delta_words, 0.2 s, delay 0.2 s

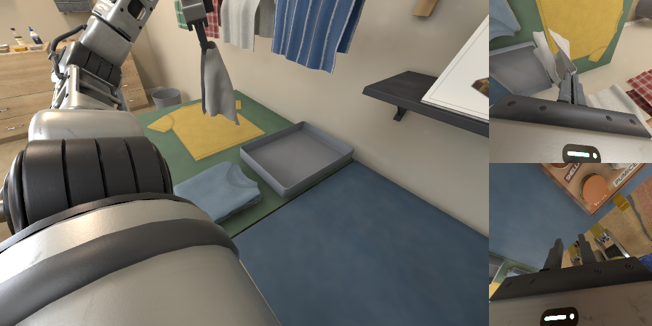R 303 304 -42, -17 99 1, -3 0 -100, 30. L -111 103 606, 8 88 46, -24 -43 87, 2. Base. Head 55 42. Camera 504, 0 67 74, 100 0 0

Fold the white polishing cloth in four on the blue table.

R right 0 L right 60 up 5 near 51 tipaway 3 cw 8 tipright 2 close 2 B500500500 E500500
